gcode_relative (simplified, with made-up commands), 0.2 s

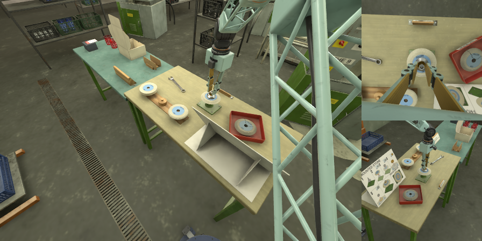R 685 647 145, 0 0 -100, -11 -99 0, 28. Camera 34 265 725, 45 45 -77, 71 -70 0

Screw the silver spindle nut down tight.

G91 G1 X0.0 Y0.0 Z0.0 A0.0 B0.0 C1.1 S28.3
